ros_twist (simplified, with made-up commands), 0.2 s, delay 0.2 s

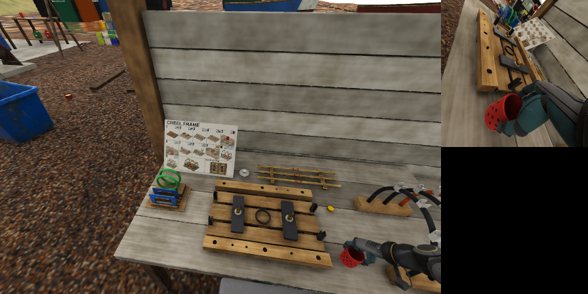R 329 -283 91, -1 0 -100, 74 67 -1, 32, tips 14 10 105, 13 71 105, 5 37 55. Base. Camera 23 169 815, 75 10 -65, 13 -99 0

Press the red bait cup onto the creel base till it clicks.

twist: {linear: {x: 0.098, y: 0.219, z: 0.031}, angular: {x: 0.03, y: 0.00, z: 0.19}}
gripper: {position: 0.016}
thumb: {thumb_x: 0.000, thumb_y: 0.000, thumb_z: 0.000}
index: {index_x: 0.000, index_y: 0.000, index_z: 0.000}
middle: {middle_x: 0.000, middle_y: 0.005, middle_z: -0.007}
cmd_vel: {linear: {x: 0.000, y: 0.000}, angular: {z: 0.00}}
